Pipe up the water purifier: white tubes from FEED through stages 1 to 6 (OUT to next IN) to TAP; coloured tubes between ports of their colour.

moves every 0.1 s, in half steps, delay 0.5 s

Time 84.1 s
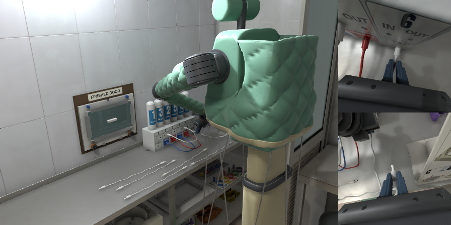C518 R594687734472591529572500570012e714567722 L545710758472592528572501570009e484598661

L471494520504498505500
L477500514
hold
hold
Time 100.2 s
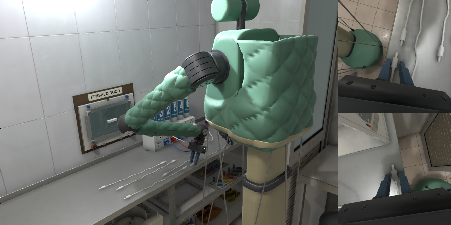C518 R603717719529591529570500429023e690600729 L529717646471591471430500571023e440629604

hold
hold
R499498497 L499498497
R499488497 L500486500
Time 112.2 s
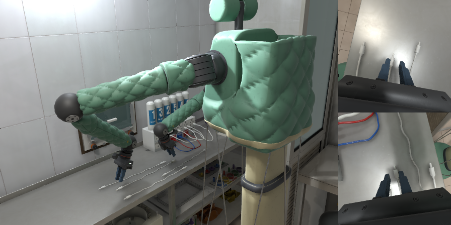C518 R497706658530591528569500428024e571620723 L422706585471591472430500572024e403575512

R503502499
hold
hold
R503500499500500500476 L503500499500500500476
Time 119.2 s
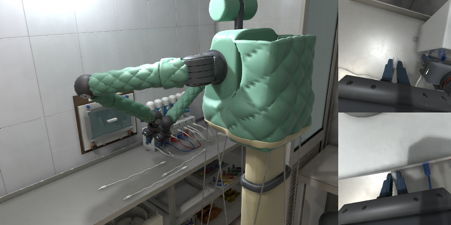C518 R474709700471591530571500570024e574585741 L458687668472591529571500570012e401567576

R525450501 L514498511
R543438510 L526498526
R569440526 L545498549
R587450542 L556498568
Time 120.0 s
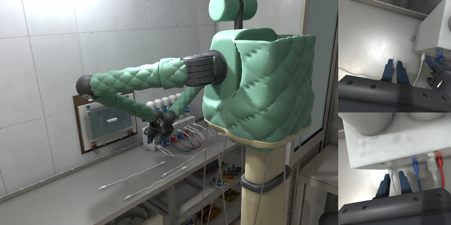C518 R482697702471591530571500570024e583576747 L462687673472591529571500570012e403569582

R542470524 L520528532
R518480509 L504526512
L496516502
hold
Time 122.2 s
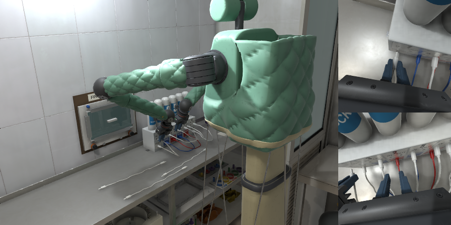C518 R506685715471591529571500570024e609563755 L476694694471591529571500570012e414577605

L467492527509500508500
L468494525
L474496519
L483500513504498505500
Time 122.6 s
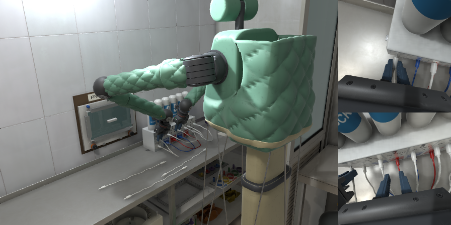C518 R506685715471591529571500570024e609563755 L473694697472591529572500570012e414576605

L491500504503498502500
L498502499502498501500
L504502493500500500500
hold
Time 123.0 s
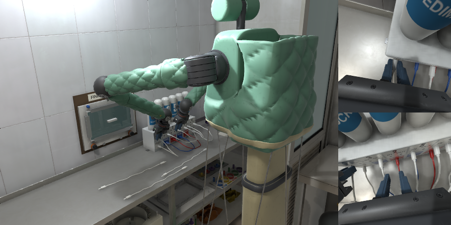C518 R506684715471591529571500570024e609563755 L472694698471591530572500569012e414576605

L504502493
hold
hold
L504502493498500499510
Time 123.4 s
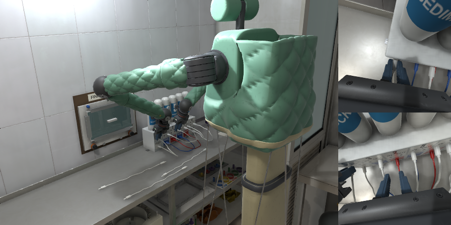C518 R506685715471591529571500570024e609563755 L472694698471591530572500570012e414576605

L504502493498500499508
hold
hold
L502498497
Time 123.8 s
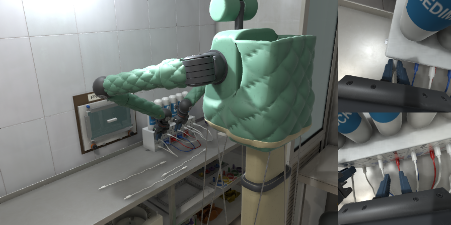C518 R506685715471591529571500570024e609563755 L472694698471591530572500570012e414576605

L503500495
L507502493498500499500
hold
L503500495
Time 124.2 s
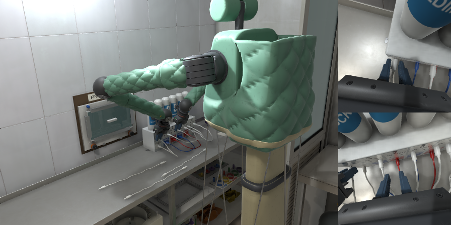C518 R506685715471591529571500570024e609563755 L472694698471591530572500569020e414576605

hold
hold
L499498497500500500480
hold
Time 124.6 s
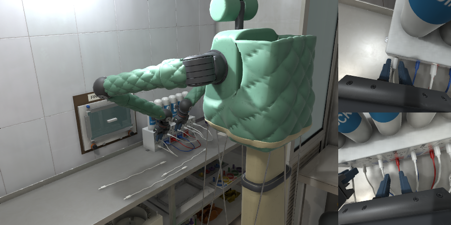C518 R506685715471591529571500570024e609563755 L473695697472591529572500569020e414577605

hold
L501496498
hold
L496496502502500501500
L491494506503500502500
L485494512505500503500
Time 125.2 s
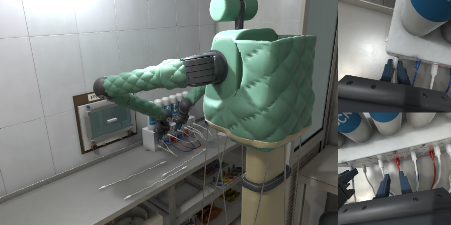C518 R506685715471591529571500570024e609563755 L473695697472591529572500569012e414577605

L479492518507500504500
L474492524507498507500
L470492526
L470492526509500508500
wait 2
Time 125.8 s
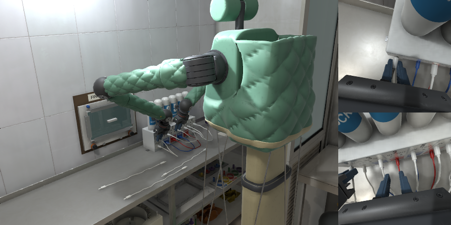C518 R506684715471591529571500570024e609563755 L473695697472591529572500569012e414577605

hold
hold
hold
L483492513504498505500
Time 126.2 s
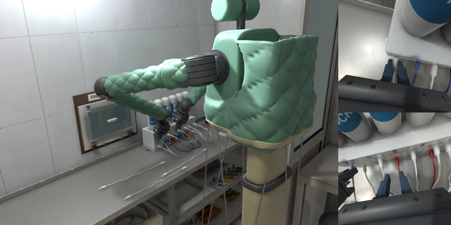C518 R506684715471591529571500570024e609563755 L472695697472591530572500569012e414577605

L491494506503498502500e504496509
L498494499502498501500e504494509
L504496493500500500500e504504505
L507496493e503508502
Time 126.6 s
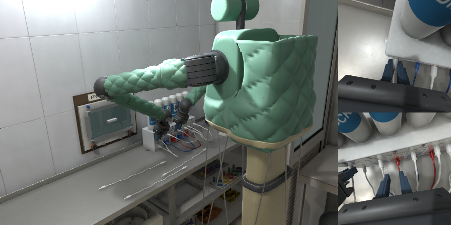C518 R506685715471591529571500570024e609563755 L472695698471591530572500569012e414577605

Le502504504
hold
hold
L505496492498500499511
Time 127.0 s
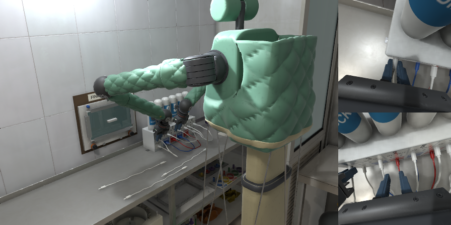C518 R506685716471591529571500570024e609563755 L472695698471591530572500570012e414576605

hold
hold
hold
L501496498
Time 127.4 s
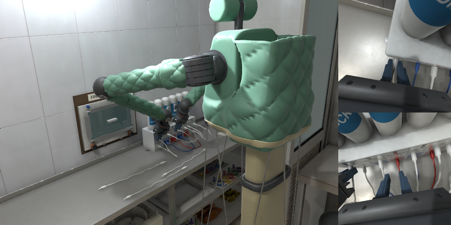C518 R506685715471591529571500570024e609563755 L472695698471591530572500570012e414576605

L502486497
L503472492500498500500
L495462478500490500500
L485460460500482500500
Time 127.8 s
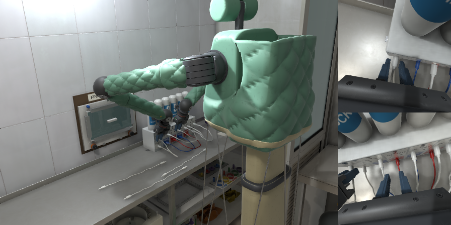C518 R506685715471591529571500570024e609563755 L473695697471591529572500570023e414576605

L468480445500472500500
L455502432500464500500
L445516421500460500500
L438514414500462500500
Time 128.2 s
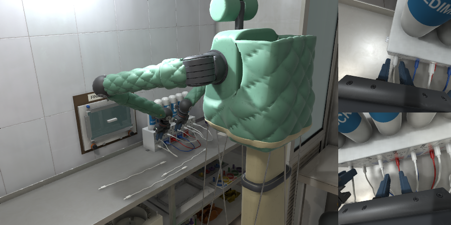C518 R506685715471591529571500570024e609563755 L473690695471591528570500572023e413574604

L432514408500464500500e475508423
L430512404500466500500e475502419
L432510405500468500500e478500418
R501498498 L429512402499468502500
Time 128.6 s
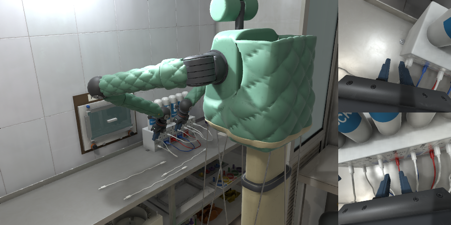C518 R506685715471591529571500570024e609563755 L464689682465591521551500586023e408575593

R492498497 L431510403499470502500
R480500497 L432512401500470500500
R462504497 L431512403500470500500
R450508497 L431512403500470500500e493492418
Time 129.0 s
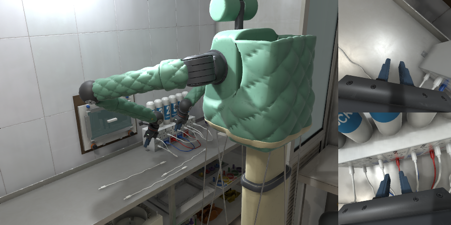C518 R506685715471591529571500570024e609563755 L450693663461592512528500596023e402576574

R448512496 L432510405500468500500
R459518498 L433510407500468500500
R476528501 L434510402499468502500
R492532502 L436508406499468502500
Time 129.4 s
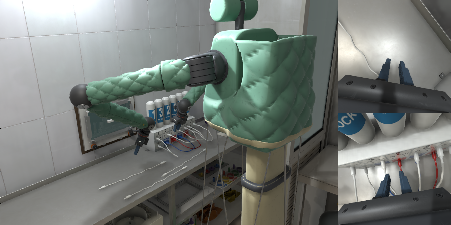C518 R502685715471591529571500570024e605563754 L435695643460591503507500600023e399576553

R501528503 L438510407500468500500e506492433
R501522503 L436512406500466500500e507488436
R502514501 L437512409500464500500e509492444
L444514416499462502500
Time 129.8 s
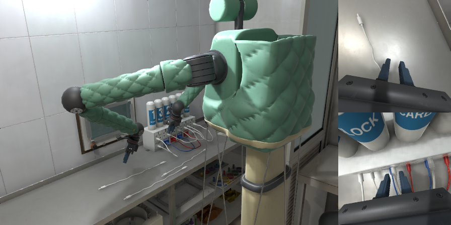C518 R492690714472591529571500570024e597567752 L421698623460591494484500599023e399574534

L451512427500462500500
L459512437500466500500
L474506455500476500500
L485502472499484502500
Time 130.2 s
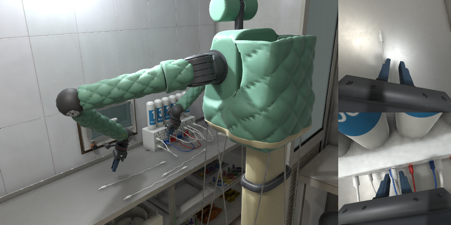C518 R492695715471591529571500570024e596571751 L407701604463592484461500592023e401571518

L495498490
L499498497
hold
hold
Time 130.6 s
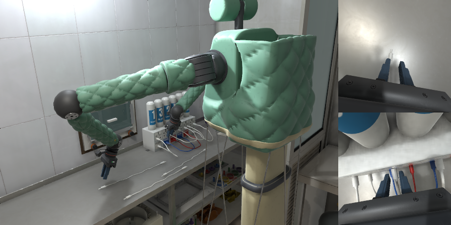C518 R492695715471591529571500570024e596571751 L398705591468592476440500580023e403571509

hold
R503496499
R503496502 L503496502
hold
